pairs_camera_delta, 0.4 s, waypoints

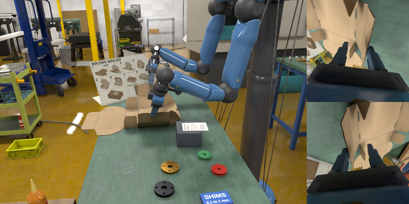R -18 -117 1526, -16 98 -7, 14 -5 -99, 50. L 2 35 1161, -20 65 73, -4 74 -67, 50. Base. Camera 616, -4 -92 -38

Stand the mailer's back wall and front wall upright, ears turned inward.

R: position x=+0 y=-36 z=-10 rotation rx=+3.8 ry=+1.0 rz=+2.1 grip=+9 | L: position x=-10 y=-28 z=-29 rotation rx=-3.3 ry=-2.1 rz=-0.6 grip=-7 | base forward=+0 left=+0 turn_left=+0.0
